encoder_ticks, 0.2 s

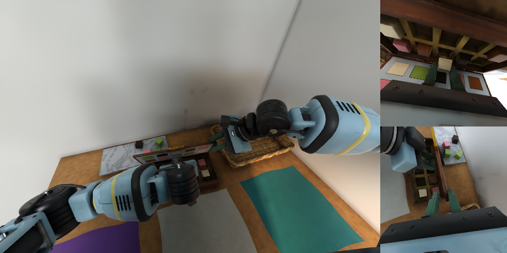R joints 112 53 -90 119 -99 49 -36, 502 -118 149, 30 55 -78, 90 10 42, 22. L joints 81 13 -80 113 11 -107 87, 492 13 64, 70 9 -71, -13 99 0, 28. Torso joints 396. Base. Head -6 43. Camera 201 -8 525, 73 -7 -68, -10 -99 0
3328,2655,1019,3404,924,2605,1640,22,2971,2194,1142,3332,2170,833,3041,28,396,0,0,2048,1982,2536

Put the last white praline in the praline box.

3327,2655,1019,3404,924,2605,1640,22,2965,2196,1138,3325,2164,844,3041,28,396,0,0,2048,1981,2536
